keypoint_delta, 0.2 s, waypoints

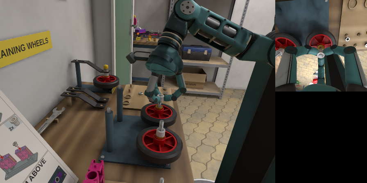R 78 247 459, 0 100 0, 64 0 77, 15, tips 0 -17 135, 13 8 136, -13 8 136. Base. Camera 329, 2 43 90, 100 -4 0

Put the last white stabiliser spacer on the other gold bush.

R500517500509500511490500489t500504498i496495496m504495497 B500500500
